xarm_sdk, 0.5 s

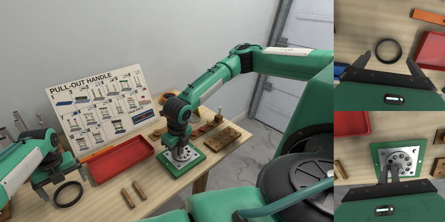R 459 75 52, 1 0 -100, 6 -100 0, 11. L 595 445 47, 0 -1 -100, -4 -100 1, 106. Base. Camera 103 403 598, 64 -51 -58, -64 -77 -2
right.set_servo_cartesian([459.4, 74.9, 51.9, 179.8, -0.3, 3.5])
right.set_gripper_position(83)
left.set_servo_cartesian([595.1, 445.5, 47.3, 179.4, -0.2, -2.4])
left.set_gripper_position(818)
base.move(0.0, 0.0, 0.0)

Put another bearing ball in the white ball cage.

right.set_servo_cartesian([459.5, 75.3, 54.1, 179.8, -0.3, 3.5])
right.set_gripper_position(199)
left.set_servo_cartesian([595.1, 445.6, 47.1, 179.4, -0.1, -2.4])
